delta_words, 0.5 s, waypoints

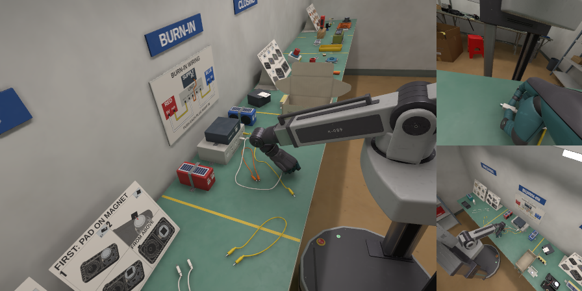R 224 771 831, 26 92 30, 67 5 -74, 0, tips 18 38 104, 19 56 103, 7 32 72, -8 28 67, -16 30 58. Base. Camera 785, -9 58 81, 99 15 0

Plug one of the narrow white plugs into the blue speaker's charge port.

R left 61 up 87 away 23 tipaway 7 tipleft 11t501512492i503487492m500501497r500500497l500501499 B500500500
